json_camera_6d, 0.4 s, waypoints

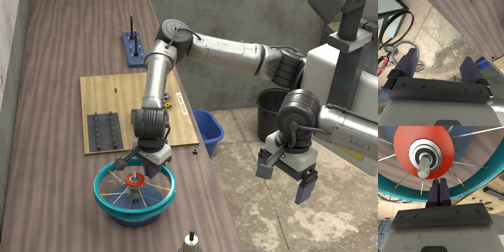R -100 121 1332, -2 73 68, -78 -44 44, 3. L 198 116 1018, -5 80 60, -64 -48 60, 94. Base. Camera 1830, 5 -80 -60
{"right": {"position": [-0.100, 0.121, 1.332], "rotation": [-0.620, 0.526, -0.582, -0.784, -0.436, 0.441], "gripper": 0.003}, "left": {"position": [0.198, 0.116, 1.018], "rotation": [-0.765, 0.355, -0.537, -0.642, -0.482, 0.597], "gripper": 0.094}, "base": [0.000, 0.000, 0.000]}

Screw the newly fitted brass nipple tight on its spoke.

{"right": {"position": [-0.101, 0.121, 1.333], "rotation": [-0.439, 0.547, -0.713, -0.741, 0.228, 0.632], "gripper": 0.004}, "left": {"position": [0.198, 0.116, 1.017], "rotation": [-0.765, 0.355, -0.537, -0.642, -0.480, 0.598], "gripper": 0.094}, "base": [0.000, 0.000, 0.000]}
